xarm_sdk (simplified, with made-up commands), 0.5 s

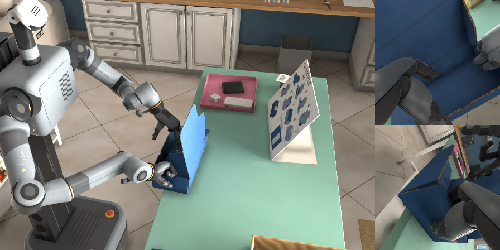R 571 -84 823, 49 5 -87, 1 100 6, 4, tips 15 40 122, 25 60 123, 6 60 124, -14 43 56. L 520 69 905, -8 -9 -99, -100 1 8, 96, tips 17 11 122, 29 -103 124, 6 -106 125, -13 -40 66. Base. Camera 913 -1076 1985, -20 74 -64, 97 25 -2
right.set_servo_cartesian([571.4, -83.6, 823.0, 175.8, 29.5, 177.2])
right.set_gripper_position(31)
right.move_thumb(15.3, 39.7, 122.4)
right.move_index(24.7, 59.6, 122.8)
right.move_middle(5.6, 59.9, 123.7)
right.move_ring(-13.5, 42.7, 56.4)
left.set_servo_cartesian([520.0, 68.7, 904.9, 175.3, -5.4, -90.2])
left.set_gripper_position(850)
left.move_thumb(16.9, 11.4, 122.3)
left.move_index(28.8, -103.3, 124.4)
left.move_middle(5.6, -105.6, 125.2)
left.move_ring(-13.1, -40.5, 66.5)
base.move(0.0, 0.0, 0.0)

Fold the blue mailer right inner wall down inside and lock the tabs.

right.set_servo_cartesian([572.7, -83.4, 801.1, 176.6, 27.4, 177.6])
right.set_gripper_position(1)
right.move_thumb(20.4, 66.9, 109.4)
right.move_index(23.8, 50.2, 119.1)
right.move_middle(5.6, 46.7, 117.9)
right.move_ring(-13.4, 42.7, 57.5)
left.set_servo_cartesian([618.9, 71.6, 939.8, 192.9, -7.0, -92.9])
left.set_gripper_position(845)
left.move_thumb(17.0, 11.4, 122.7)
left.move_index(28.8, -105.0, 124.5)
left.move_middle(5.6, -105.7, 124.9)
left.move_ring(-13.2, -40.5, 66.6)
